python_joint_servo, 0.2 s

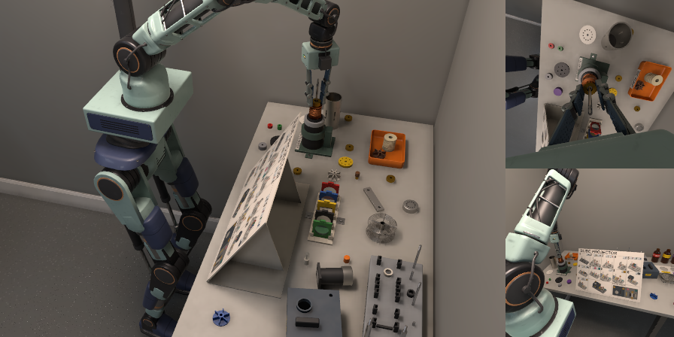R joints 10 46 54 100 -44 56 -61, 476 238 186, 0 1 -100, 85 53 1, 28. Torso joints 426. Base. Camera 697 -1123 1109, -22 71 -66, 95 30 0
arm.servo_j([0.176, 0.809, 0.938, 1.748, -0.765, 0.986, -1.073])
arm.gripper.move(0.028)
torso.move(0.426)
base.move(0.000, 0.000, 0.000)

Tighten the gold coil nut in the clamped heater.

arm.servo_j([0.112, 0.759, 0.836, 1.748, -0.674, 0.943, -0.643])
arm.gripper.move(0.000)
